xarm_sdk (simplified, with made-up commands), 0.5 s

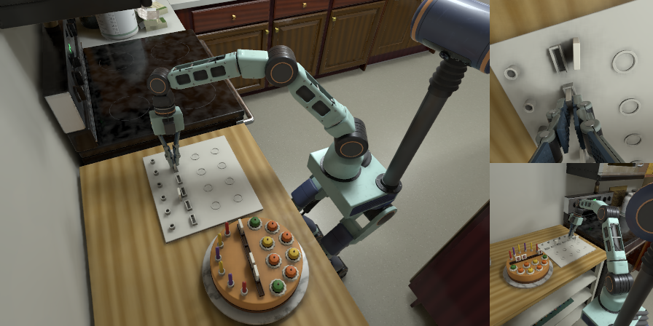R 597 -198 934, 8 22 -97, -100 3 -7, 7. Base. Camera 672 581 1759, -27 -61 -75, -92 39 1
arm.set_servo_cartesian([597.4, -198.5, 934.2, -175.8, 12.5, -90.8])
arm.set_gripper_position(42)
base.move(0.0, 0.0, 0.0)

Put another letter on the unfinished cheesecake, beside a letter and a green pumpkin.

arm.set_servo_cartesian([596.0, -189.3, 986.1, -175.8, 12.5, -90.5])
arm.set_gripper_position(41)
base.move(-0.1, -0.1, 0.0)
